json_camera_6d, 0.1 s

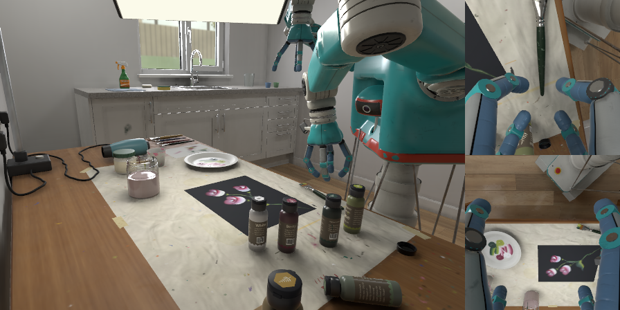R 207 -276 911, -2 96 28, -15 27 -95, 126, tips 0 -73 123, 72 0 123, 0 72 123, -72 0 123. L 237 43 706, 17 96 21, 45 -27 85, 42, tips 0 28 123, 28 0 123, 0 -28 123, -28 0 123. Camera 316, 2 -96 -28
{"right": {"position": [0.207, -0.276, 0.911], "rotation": [0.988, 0.059, -0.144, -0.155, 0.272, -0.950], "gripper": 0.126, "thumb": [0.000, -0.073, 0.123], "index": [0.072, 0.000, 0.123], "middle": [0.000, 0.072, 0.123], "ring": [-0.072, 0.000, 0.123]}, "left": {"position": [0.237, 0.043, 0.706], "rotation": [-0.878, 0.052, 0.476, 0.447, -0.266, 0.854], "gripper": 0.042, "thumb": [0.000, 0.028, 0.123], "index": [0.028, 0.000, 0.123], "middle": [0.000, -0.028, 0.123], "ring": [-0.028, 0.000, 0.123]}}

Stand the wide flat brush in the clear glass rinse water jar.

{"right": {"position": [0.206, -0.275, 0.911], "rotation": [0.988, 0.059, -0.144, -0.155, 0.272, -0.950], "gripper": 0.126, "thumb": [0.000, -0.073, 0.123], "index": [0.072, 0.000, 0.123], "middle": [0.000, 0.072, 0.123], "ring": [-0.072, 0.000, 0.123]}, "left": {"position": [0.242, 0.060, 0.710], "rotation": [-0.882, 0.055, 0.468, 0.440, -0.259, 0.860], "gripper": 0.034, "thumb": [0.000, 0.026, 0.123], "index": [0.026, 0.000, 0.123], "middle": [0.000, -0.025, 0.123], "ring": [-0.025, 0.000, 0.123]}}
